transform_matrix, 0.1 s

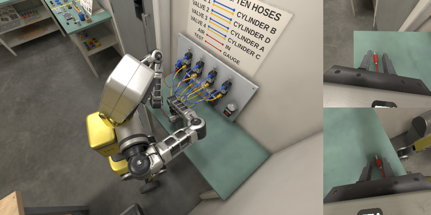R 339 -16 44, 2 -60 -80, -100 -4 0, 30. L 249 315 44, 4 78 -62, 100 -5 0, 31. Base. Camera 110 -379 986, 16 51 -84, 93 -37 -5
right matrix: 0.031 -0.999 0.025 0.339 -0.798 -0.040 -0.602 -0.016 0.602 -0.001 -0.798 0.044; gripper: 0.030
left matrix: 0.031 0.999 0.043 0.249 0.620 -0.053 0.783 0.315 0.784 0.002 -0.621 0.044; gripper: 0.031
base: 0.000 0.000 0.000

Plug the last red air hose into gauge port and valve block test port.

right matrix: 0.032 -0.999 0.024 0.338 -0.797 -0.040 -0.602 -0.014 0.603 0.000 -0.798 0.028
left matrix: 0.021 0.999 0.033 0.250 0.611 -0.039 0.790 0.312 0.791 0.004 -0.612 0.028
